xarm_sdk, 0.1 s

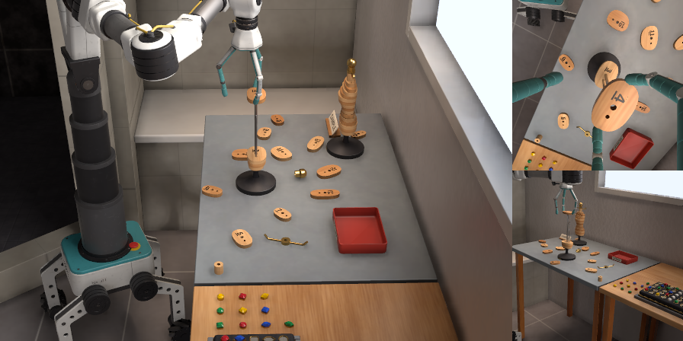R 386 -399 314, 0 1 -100, 91 -42 -1, 95, tips 0 -60 199, 45 23 200, -44 25 199. Base. Camera -366 -2156 1285, 34 77 -54, 91 -41 0
arm.set_servo_cartesian([385.5, -399.5, 313.8, -179.5, -0.6, 65.4])
arm.set_gripper_position(459)
arm.move_thumb(0.0, -60.0, 199.5)
arm.move_index(44.7, 23.0, 199.8)
arm.move_middle(-44.0, 25.1, 199.4)
base.move(0.0, 0.0, 0.0)

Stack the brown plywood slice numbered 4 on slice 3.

arm.set_servo_cartesian([385.2, -399.2, 307.4, -179.6, -0.6, 65.4])
arm.set_gripper_position(386)
arm.move_thumb(0.0, -60.2, 199.5)
arm.move_index(20.2, 19.9, 197.2)
arm.move_middle(-18.9, 22.3, 196.3)
base.move(0.1, 0.0, 0.0)
